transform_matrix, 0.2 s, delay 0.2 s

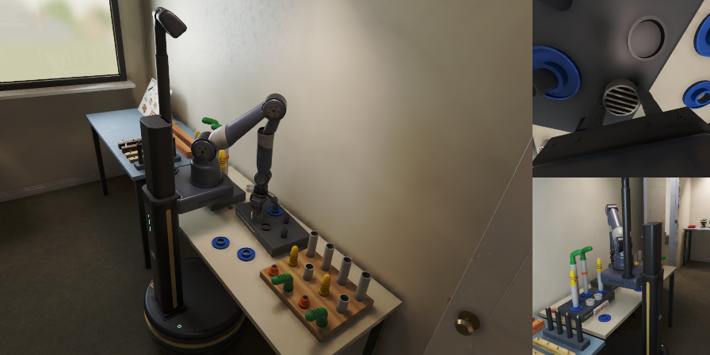R 249 -171 79, -4 5 -100, -85 -53 0, 56. Base. Camera -612 -1268 1085, 55 67 -49, 80 -60 8
matrix: 0.532 -0.846 -0.037 0.249 -0.844 -0.533 0.053 -0.171 -0.065 0.003 -0.998 0.079; gripper: 0.056
base: 0.000 0.000 0.000

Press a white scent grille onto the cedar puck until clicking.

matrix: 0.532 -0.846 -0.036 0.249 -0.844 -0.534 0.053 -0.171 -0.065 0.002 -0.998 0.078; gripper: 0.076
